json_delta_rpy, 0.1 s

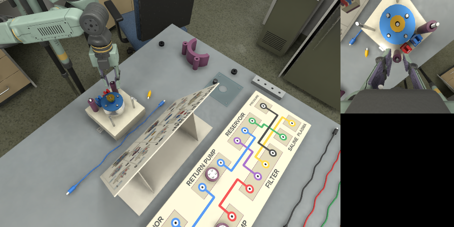R 600 -150 124, 12 -11 -99, -68 -73 0, 30. Base. Camera 1075 -373 783, -30 37 -88, 74 67 3

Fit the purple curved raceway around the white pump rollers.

{"arm": {"position": {"x": 2.9, "y": 8.8, "z": 17.8}, "rotation": {"roll": 0.2, "pitch": 0.3, "yaw": 1.4}}}
